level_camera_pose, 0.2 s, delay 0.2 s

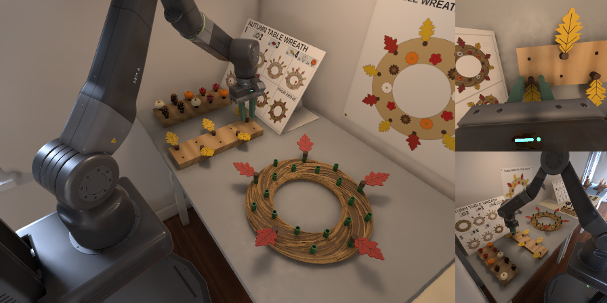R 51 563 800, 4 100 -6, -86 0 -52, 28. Base. Camera 618, -2 67 74, 100 3 0
R513641450504600494414500448028 B500500500

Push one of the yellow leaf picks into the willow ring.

R513644450504600494415501448028
